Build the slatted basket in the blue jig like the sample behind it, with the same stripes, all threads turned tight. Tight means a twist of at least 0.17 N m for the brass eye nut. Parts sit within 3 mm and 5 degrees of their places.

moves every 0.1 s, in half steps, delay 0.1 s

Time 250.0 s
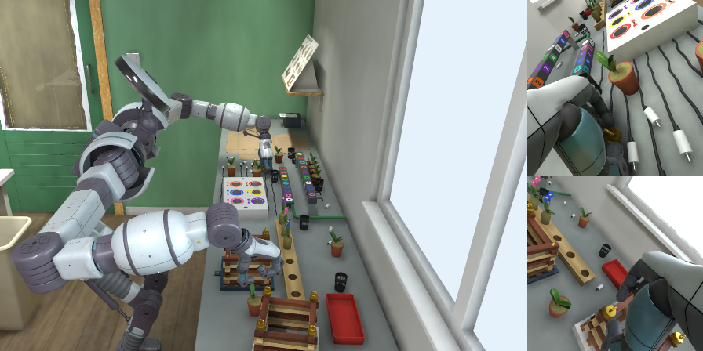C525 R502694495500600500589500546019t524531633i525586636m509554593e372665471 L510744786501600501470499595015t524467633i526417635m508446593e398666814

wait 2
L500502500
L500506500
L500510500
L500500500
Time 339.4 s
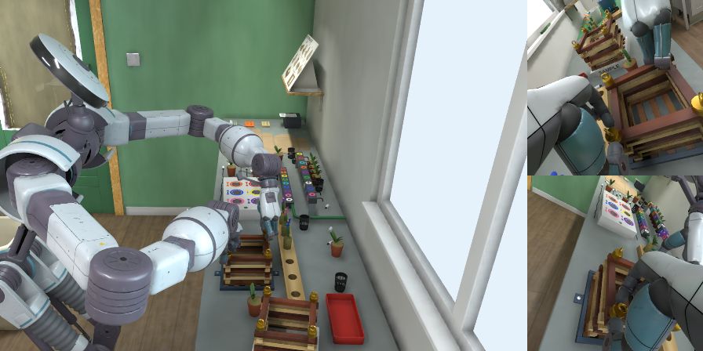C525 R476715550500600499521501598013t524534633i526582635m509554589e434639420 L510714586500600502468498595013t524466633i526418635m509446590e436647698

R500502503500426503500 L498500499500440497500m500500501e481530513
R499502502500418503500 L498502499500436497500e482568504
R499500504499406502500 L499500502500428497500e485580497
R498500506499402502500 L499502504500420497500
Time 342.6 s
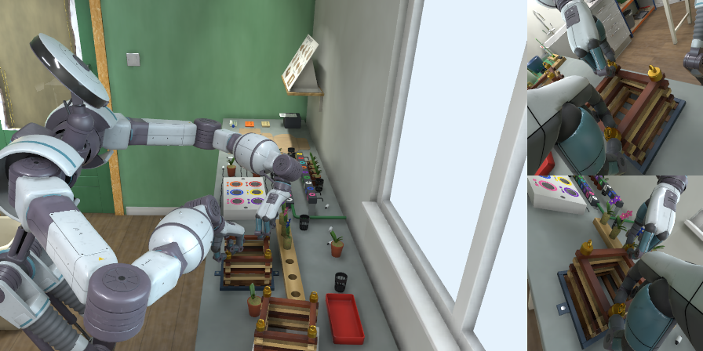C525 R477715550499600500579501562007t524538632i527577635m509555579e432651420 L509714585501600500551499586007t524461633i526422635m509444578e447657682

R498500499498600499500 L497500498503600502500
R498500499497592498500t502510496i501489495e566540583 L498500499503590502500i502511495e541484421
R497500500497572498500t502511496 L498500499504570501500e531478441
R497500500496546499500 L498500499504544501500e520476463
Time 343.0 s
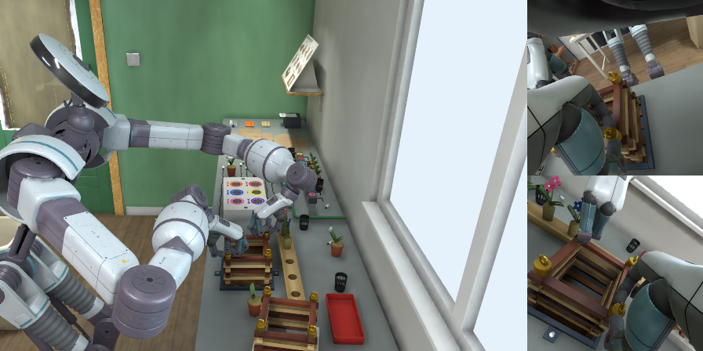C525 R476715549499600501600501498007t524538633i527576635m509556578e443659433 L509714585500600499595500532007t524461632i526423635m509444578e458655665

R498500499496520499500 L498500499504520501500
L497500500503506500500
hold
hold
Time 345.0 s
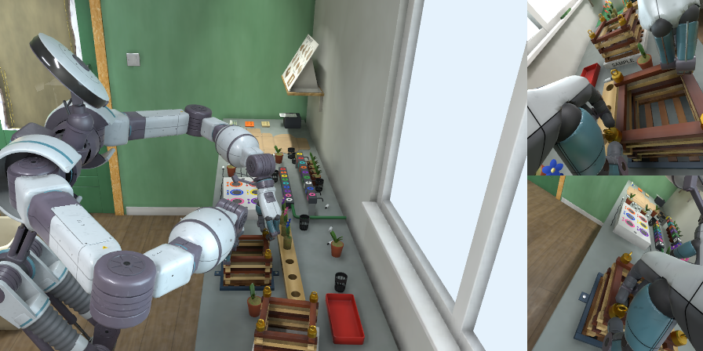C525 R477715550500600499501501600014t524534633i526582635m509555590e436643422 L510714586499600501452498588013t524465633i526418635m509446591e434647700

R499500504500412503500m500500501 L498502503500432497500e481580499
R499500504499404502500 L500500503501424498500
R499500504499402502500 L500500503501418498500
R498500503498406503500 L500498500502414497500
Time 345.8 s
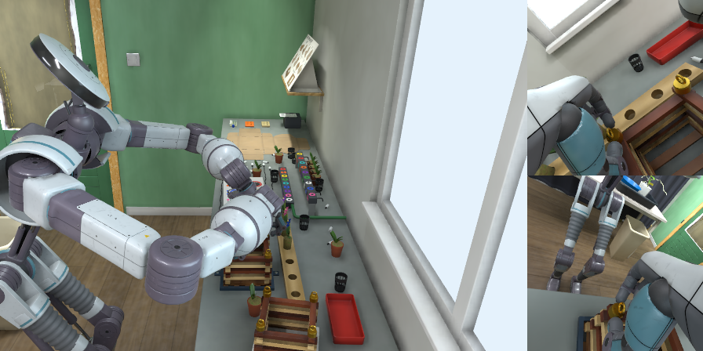C525 R476715551500600501407500536014t524534633i526582635m509554593e455649447 L509714586500600500400500503013t524465633i526418636m509445592e436666693

hold
hold
R500500497500504500500t500501500i500498500 L500500500503506500500i500502500
R500500497500510500500t501505500i501495500 L501500498501510498500t500496501i500505500
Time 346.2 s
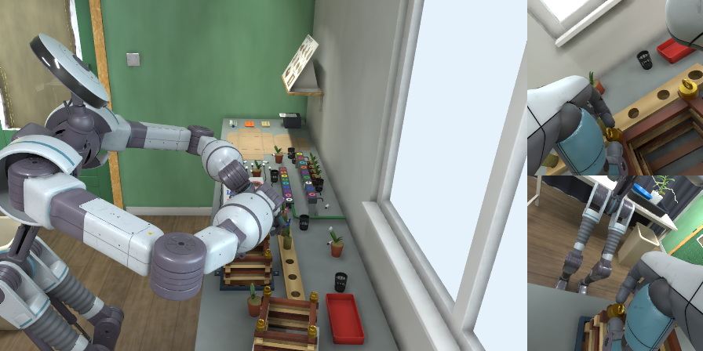C525 R476714551499600500405499531014t524534633i526582635m509554593e456649449 L509714586500600501400500496013t524465633i526418636m509445592e437667691

R500500500500520500500i501495500 L501500498500518500500i500505500
R500500500500532500500t500503500i500496500e485498477 L500502500500530500500t500501500i500501499e486484522
R500502500500558500500t500502498i500497498m500500499 L502502501500556500500t501497498i501503498m500500499
R501502498500584500500t501509496i502491495m500500496e451496432 L503500500499578502500t501490495i502510495m500501496
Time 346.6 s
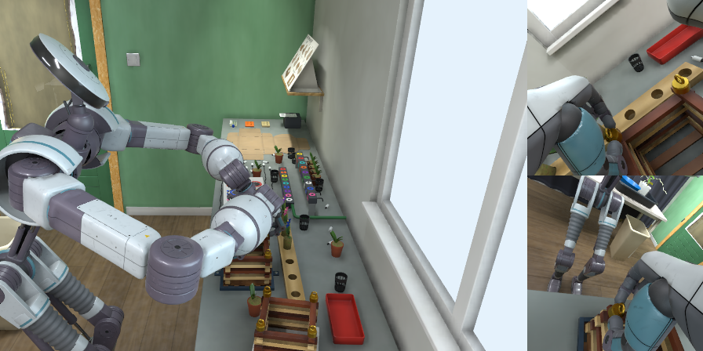C525 R476714551499600499410500544009t524537634i526578636m509554593e454649445 L509714586501600502401501510010t524464634i526422636m509445592e436665694

R502500497501596498500t502515493i503485492 L501498498499586502500t502483492i503515492
R502498497501598498500t503515494m500500496e436484421 L501498498499582502500m500500496e488462523
R501498496504592498500t503516494i503484493m500500496 L501498498497574500500t502484494i503516493m500500496
R501498496504584498500m500500496 L501498498497568500500t501484494m500500496e506474502
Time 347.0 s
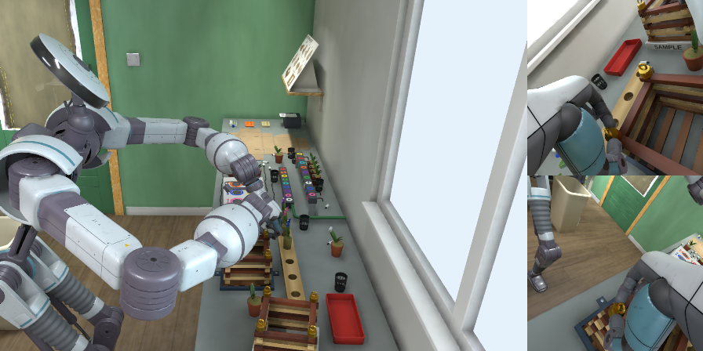C525 R477715551499600498456502590006t524539632i527577635m509555588e444647431 L509715586501600503423499564007t525461632i527423634m509446588e432659700

R500500497503578500500t502515494m500500496 L501498498499568502500t501485494i503516492m500500496
R500500497501574498500t502513494i502486493m500500496e466480465 L501498498500568503500t501486494i502515492m500500496
R498500499501568498500t502512495i501487494m500500496e472496474 L501500498500570503500t501488495i502513493m500500496
R498500499501566498500t502511495i501488494m500500496 L501500498500576503500t501489496i502512494m500500496e532504464
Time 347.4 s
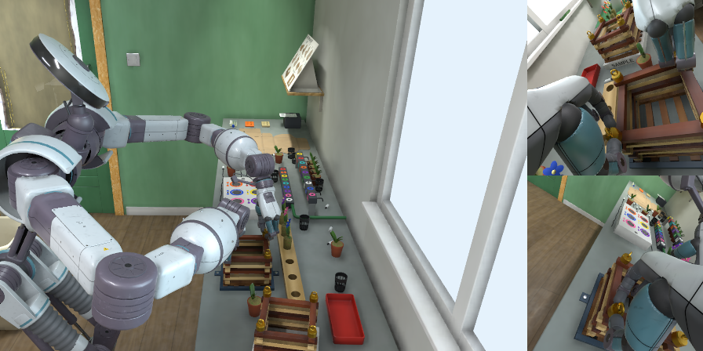C525 R477715550499600499514502599006t524539633i528577635m509555583e435643421 L510714585501600502464499593006t524461632i527423635m509446583e434656699

R500502497501564498500t502509496i501490495m500501497 L501500498500580503500t501491496i502511494m500499497
R500500497500566497500t502509497i501490495 L500500497500584503500t501491497i501511495e549506439
R500500497500570497500t502508497 L500500497500588503500t501492497i501510495m500499499
R498500499500578497500i501491495 L498500499502592501500e556500420
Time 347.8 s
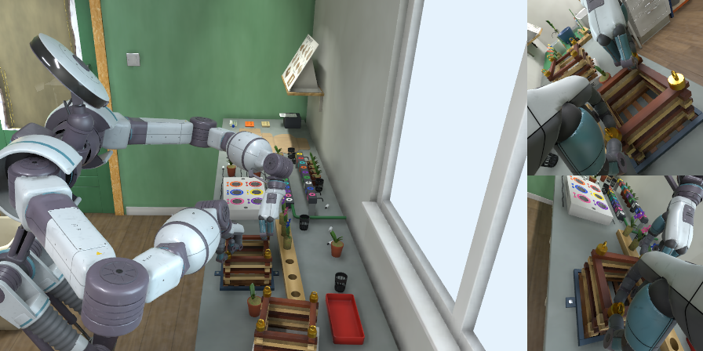C525 R477715550498600499558502581007t524539633i527577636m509556579e432646419 L509714585501600501521499598007t525461633i526423635m509445579e442657689

R498500499500586497500i501491496 L498500499503594502500
R498502499500592497500t501508497 L498500499503596502500t500492497e556488410
R498502499500598497500 L498500499503600502500i502509495
R498500499498592499500e565542580 L498498499504590501500e542480422
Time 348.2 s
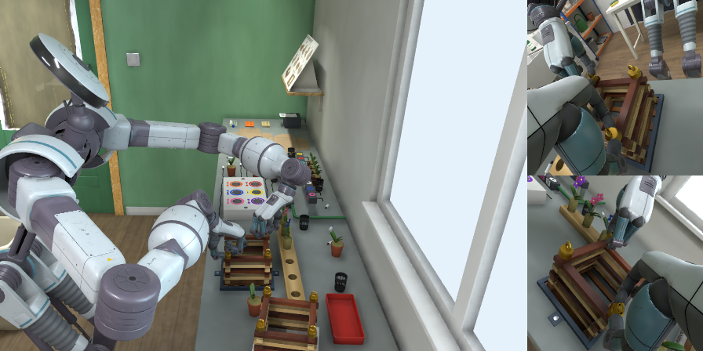C525 R476715549498600500594501533007t525538633i526576635m509556579e437654425 L509714584501600500578499562007t525461633i526423635m509444579e453657673

R498500499497574498500 L498498499504570501500e533462442
R499500502496548499500 L497498500504544501500i502510495e523456465
R499500502496522499500 L497498500504520501500t501491496
Lt501489496i502512495
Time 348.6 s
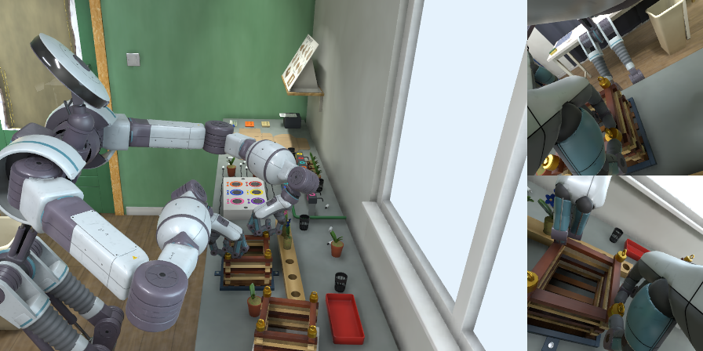C525 R476715549499600501598501480007t524538633i526576635m509556579e447661438 L509714584501600500599499515007t524462633i527423635m509444579e460651661

hold
hold
hold
R500500500500494500500t501506498i501494497 L502500501500496500500t500492497i501508496
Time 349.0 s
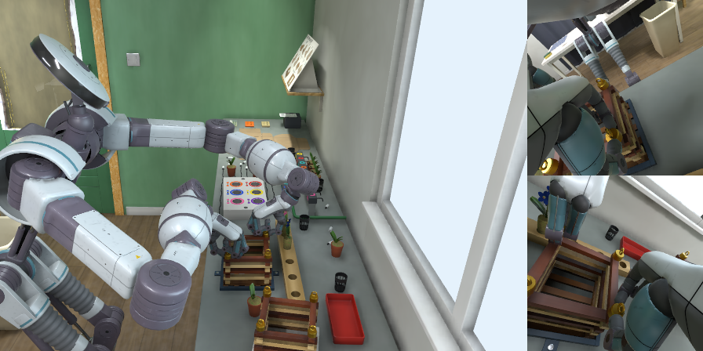C525 R476715549499600500597501478007t524538633i526576635m509556579e448661440 L509714584501600501599499513007t524462633i527424635m509444579e461650660

R500500500500484500500t500502499i500498499 L502500501500484500500t500497499i500503499
R503500500500452500500t500499500i500501500e466474448 L502500501500448500500t500501500i501500500
R503502500500416500500 L502500501498414499500i500499500
R503500500502402501500t500499500e429456414 L502498501498398499500t501501500e455510589
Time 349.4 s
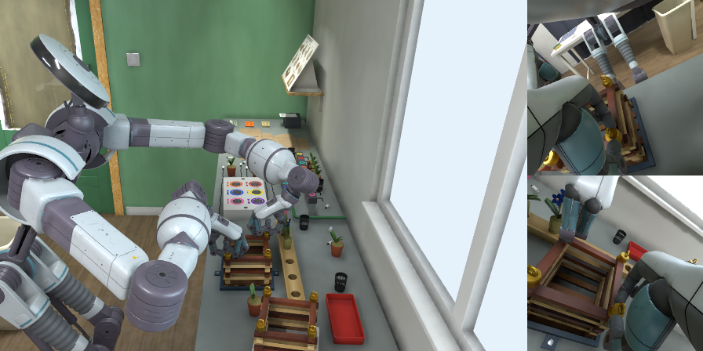C525 R476715549499600499600501494009t524537633i526577636m509556579e445659435 L509714584500600502595499530009t524463633i527423636m509444579e459651664

R501500498502402501500i500501500 L503500502498396499500t501501500i500499500
R503498500504410501500t500497500i500503499e450460446 L503500502498400499500t501503500i500497499e443502592
R502500501503418502500t500497500 L502500504497402498500t501504500i500497499
R502498501503424502500t500498500i500502500 L502498504497408498500t500502500e444490580
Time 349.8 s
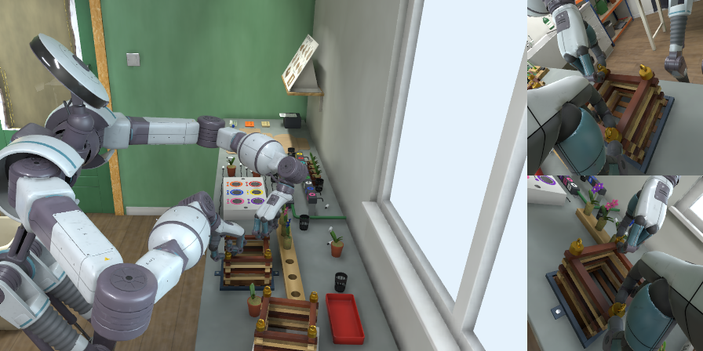C525 R476715550500600498580502560011t524536633i526580636m509556579e434650421 L509715585500600503550497586012t524465633i527421636m509444579e449652681

R502498501503430502500i500502500m500499506 L500498503496414499500i499498500m500501506
R503498502503434502500t500501500m500498509e506464502 L500498500497418498500t499499500m500500507e455478559
R503500502503434502500m500498509 L500500500497426498500m500500507
R503500502502434501500m500500507 L499498502497432498500m499500507
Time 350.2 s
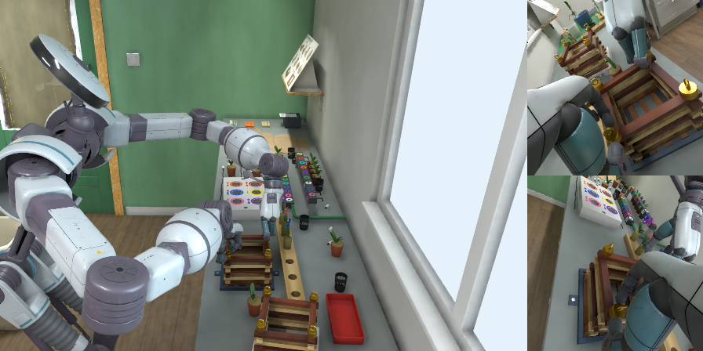C525 R476715550500600498539502592014t524534633i526582635m509554584e432643419 L510715585499600503488497599015t524467633i526418635m509445583e439649695

R502502501500432503500m500501505 L499502502497436498500m499500506
R500500503500428503500 L499498502500440497500m500501505e481506519
R498500503500424503500 L499500502500442497500e482542511
R498500503499414502500 L499502502500434497500m500500502e482576501
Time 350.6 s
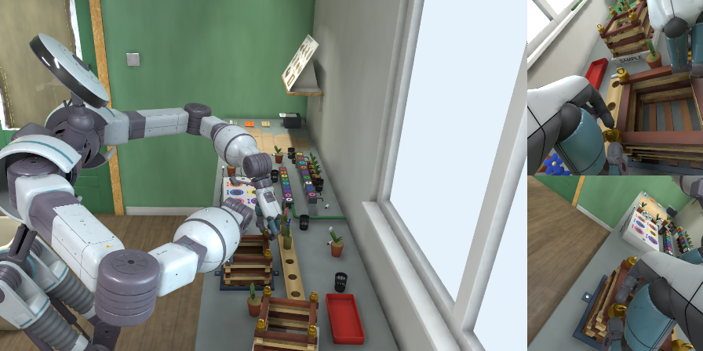C525 R477714550500600499489501599013t524534633i526583635m509554592e437643424 L510714586499600502443498582014t524466633i526418635m508445591e434647701

R500498503499406502500 L500500503500424497500e490572490
R499500504498402503500m499500501 L500498503500416497500
R498502503498404503500 L499498502502414497500
R496500502498418503500 L498500499502422497500
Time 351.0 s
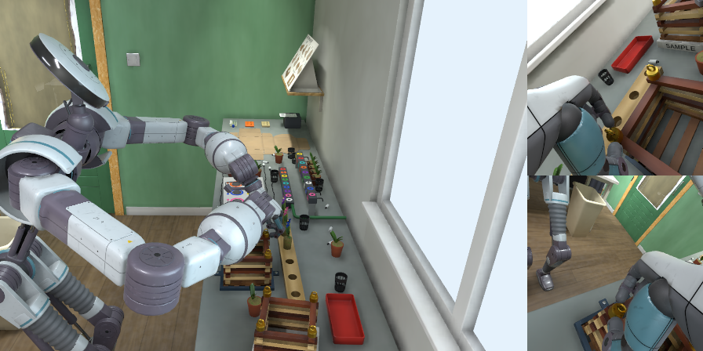C525 R477714551500600500430500571014t524534633i526583635m509554592e448647436 L509714586499600500409499541014t524466633i526418635m508445593e432660699

R499498502497436500500 L500500497502438497500e532518459
R499498502497462500500 L497500498503462500500
L498498499503484500500
R498500499 L500498500
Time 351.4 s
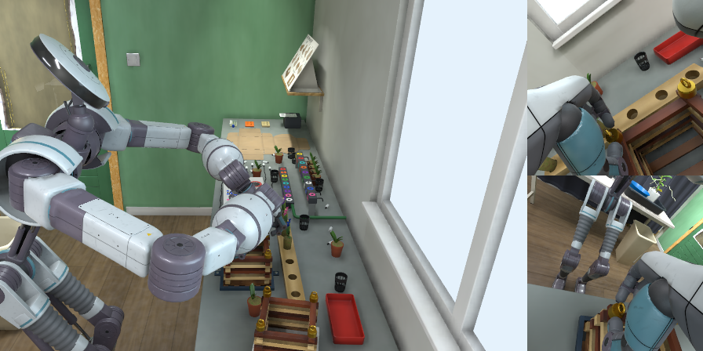C525 R476715551500600500405500532014t524534633i526583635m508554593e456649448 L509714586500600500400500497014t524466633i526418635m508445593e437665692

hold
hold
hold
R502500501500504500500t500502500i500498500 L500500497500506500500t500497500i500502500
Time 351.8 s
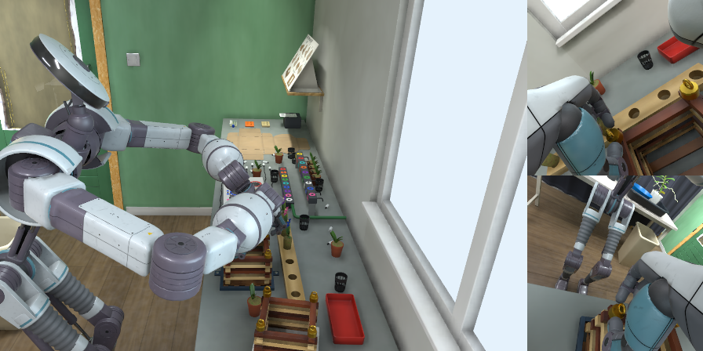C525 R476715551500600500405500531014t524534633i526583635m508554593e456649448 L509714586501600501400501496014t524466633i526418635m508445593e438665692

R502500501500508500500t500504500i500496500 L500500497500512500500t500495500i500505500
R500500500500518500500i500496500e492494487 L500500500500520500500
R500500500500532500500i500495500 L500500500500530500500t500502500i500505500
R500500500500558500500t500499500i500499500 L502500501499556502500t501498499i501503499m500500499
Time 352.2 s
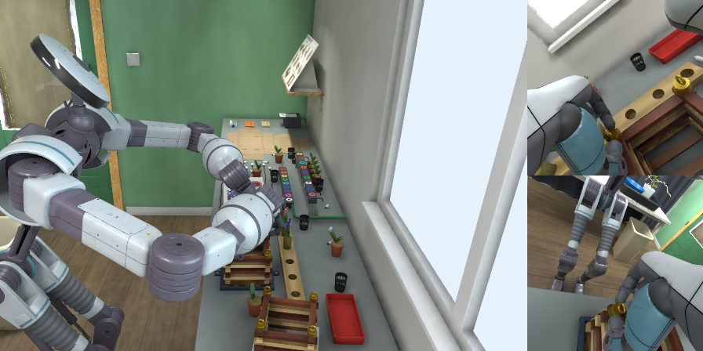C525 R476714551500600499409500540009t524537633i526579635m508554593e456648447 L509714586501600501400501507009t524463633i526422635m508445593e437664693

R501500498500584500500t501506497i501494497m501500497e449498431 L503502500499578502500t501491496i502508496m500500496e470472540
R502500497501596498500t502513494i502488494m501499496 L501500498497584500500t502484493i503514492
R501498496504598498500t503516493i503486493m500500496e435484420 L501498498497582500500t501485493m500500496e488462523
R501498496504592498500m500500496 L501498498497576500500t501484493i503516492m500500496
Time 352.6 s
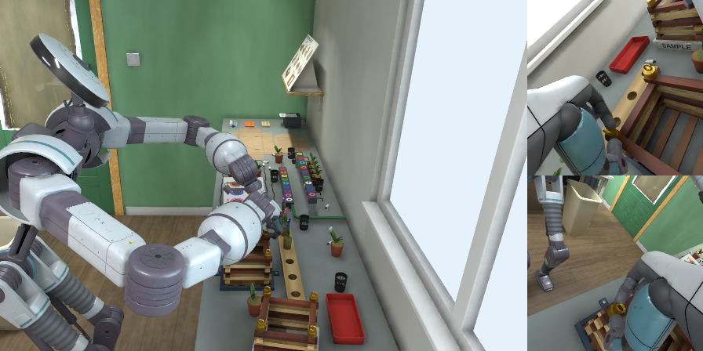C525 R477715551499600498448501585006t523539632i527577634m509554590e447647435 L509715585500600502418499558007t525462632i527423634m508445589e432659699

R501498496503584500500t503516494i503485493m500500496 L501498498497568500500t501484494m500500496e506474502
R500498497503578500500m500500496 L503498500499566502500m500500496
R500500497502572497500m500500496 L501498498499568502500t501485494i502515492m500500496
R500500497501568498500 L501500498499570502500t501487494i501514493m500500496
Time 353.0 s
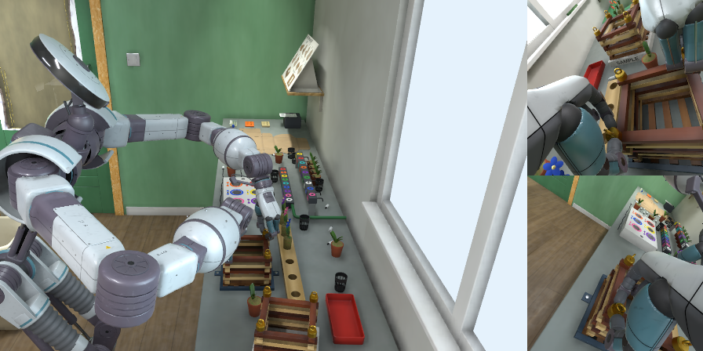C525 R477715550499600499506501600006t523539632i528577635m509554585e436644423 L510714585501600502457499590006t525461632i528423635m508445584e433654700

R500500497501566498500t503513495i501487494m500500496 L500500497499574502500t501488495i501513494m500500496e533506462
R500500500501566498500t504512496i501488495e484518488 L500500497502580501500t500490496i501512494
R501500498501568498500t504511496i501489495m500501497 L500500497502584501500i501511494m500499498
R500502497501570498500t504510496i502490496m500501498 L500500497500590503500t500491496i501510495e553510427
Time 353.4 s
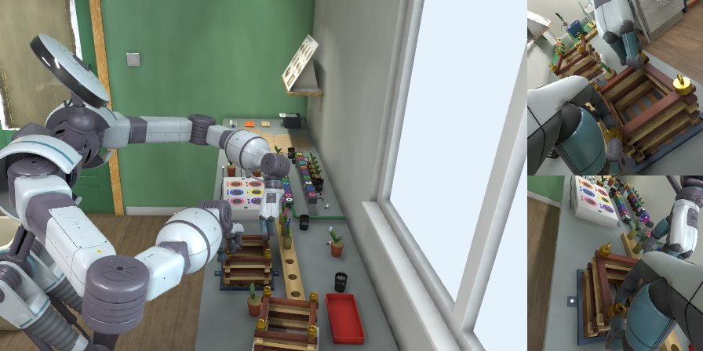C525 R477714550498600499553502585006t523539633i527576635m509554580e432644419 L509714585501600501512499599006t525461633i527423635m508445580e440655693

R500502497500576497500i501491496 L500500497500594503500t500492496
R498502499498584499500t503509496i501492496m500501499e531534532 L500500497502596501500t500492497e558492414
R498502499498592499500t503508497i501493497 L497500498504596501500t499492497
R497502500498600499500e566542576 L497500498504600501500e552484409
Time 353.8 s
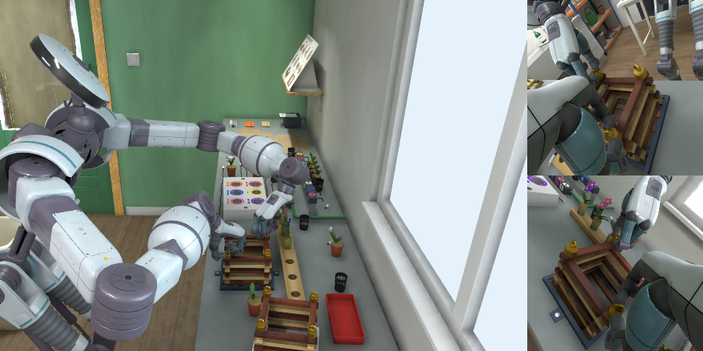C525 R477714549498600500591502542006t523539633i527576635m509556579e434651422 L509714584501600499572499569007t526462633i526423635m508444579e451657677

R496502502497592498500 L498500499503590502500
R498502503497572498500 L500502497504570501500e532478439
R499502504496546499500 L498502499504546501500e521472461
R499502504496522499500 L498502499504522501500t497491496i502508496
